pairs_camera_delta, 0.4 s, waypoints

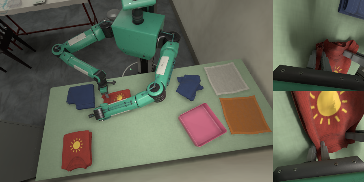R -241 40 1018, 11 70 70, 10 69 -71, 13. L -222 146 969, 2 3 100, -14 -99 4, 14. Base. Camera 947, -6 -40 -91

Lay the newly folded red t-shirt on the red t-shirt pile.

R: position x=+1 y=+3 z=+1 rotation rx=-0.2 ry=-0.3 rz=+0.2 grip=-7 | L: position x=+0 y=-2 z=+4 rotation rx=+0.4 ry=-0.3 rz=+0.0 grip=-8 | base forward=+0 left=+0 turn_left=+0.0
